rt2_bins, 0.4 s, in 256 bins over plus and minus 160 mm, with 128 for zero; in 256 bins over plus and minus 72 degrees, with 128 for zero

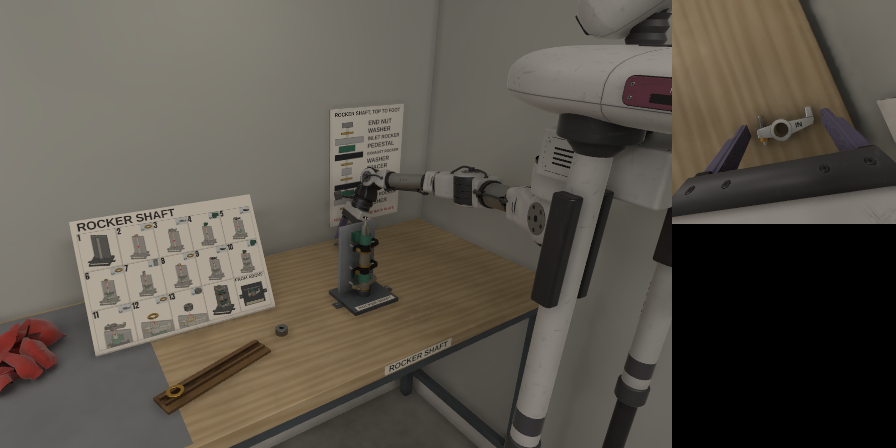R 939 86 32, 4 43 -90, 100 -8 1, 96. Base. Camera -278 735 654, 83 -42 -38, -45 -89 1

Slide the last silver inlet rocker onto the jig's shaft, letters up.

0 128 129 120 128 128 128 32 128 128 128
